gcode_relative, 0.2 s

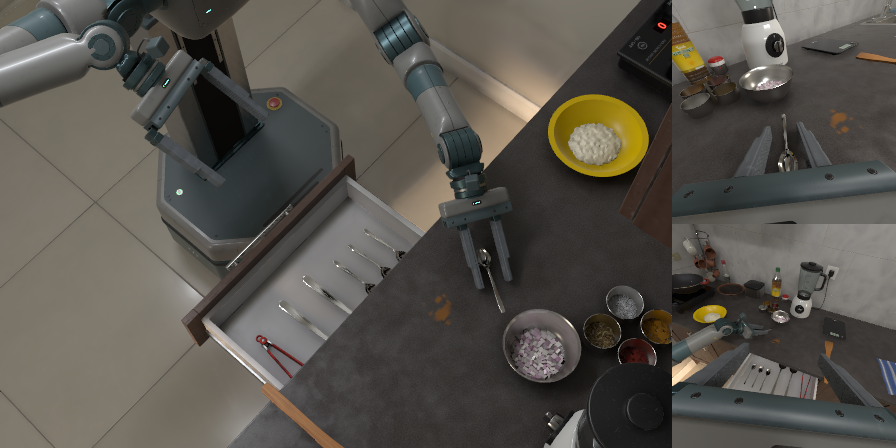R 504 -317 521, 80 20 -56, 24 -97 0, 128. L 888 -87 151, 72 -46 -52, -54 -84 0, 46. Camera 1178 -721 1688, -35 30 -89, 74 67 -6

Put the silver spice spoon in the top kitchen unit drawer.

T2 G91 G1 X0.1 Y-0.6 Z-0.4 A0.0 B0.0 C0.5 S6.0
